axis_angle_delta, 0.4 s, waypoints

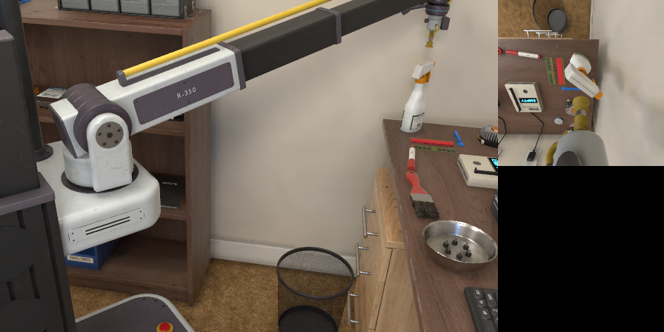R 1088 -44 1006, 0 0 -100, 51 86 0, 40. Camera -267 -952 1393, 53 70 -47, 81 -59 4

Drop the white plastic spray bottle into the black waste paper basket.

position: -0.3 0.5 -1.1
